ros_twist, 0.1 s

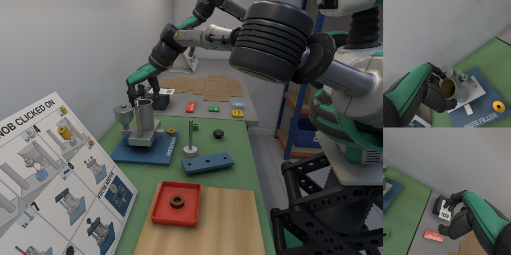R 590 -213 271, 0 0 -100, 100 -5 0, 42, tips 15 18 124, 24 75 125, 6 76 125, -10 40 66, -22 39 59. L 645 64 159, 0 -1 -100, -99 -12 0, 33, tips 15 -14 124, 15 -79 125, 7 -45 62, -10 -43 56, -22 -42 51. Base. Camera 358 685 422, 19 -87 -46, -98 -22 2

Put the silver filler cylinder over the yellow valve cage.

right_twist: {linear: {x: 0.000, y: 0.000, z: 0.000}, angular: {x: 0.00, y: 0.00, z: 0.00}}
right_gripper: {position: 0.042}
right_thumb: {thumb_x: 0.000, thumb_y: 0.000, thumb_z: 0.000}
right_index: {index_x: 0.000, index_y: 0.000, index_z: 0.000}
right_middle: {middle_x: 0.000, middle_y: 0.000, middle_z: 0.000}
right_ring: {ring_x: 0.000, ring_y: 0.000, ring_z: 0.000}
right_little: {little_x: 0.000, little_y: 0.000, little_z: 0.000}
left_twist: {linear: {x: 0.004, y: -0.003, z: 0.009}, angular: {x: 0.00, y: 0.00, z: 0.00}}
left_gripper: {position: 0.035}
left_thumb: {thumb_x: 0.000, thumb_y: 0.032, thumb_z: 0.000}
left_index: {index_x: -0.002, index_y: -0.035, index_z: 0.000}
left_middle: {middle_x: 0.000, middle_y: 0.000, middle_z: 0.000}
left_ring: {ring_x: 0.000, ring_y: 0.000, ring_z: 0.000}
left_little: {little_x: 0.000, little_y: 0.000, little_z: 0.000}
cmd_vel: {linear: {x: 0.000, y: 0.000}, angular: {z: 0.00}}
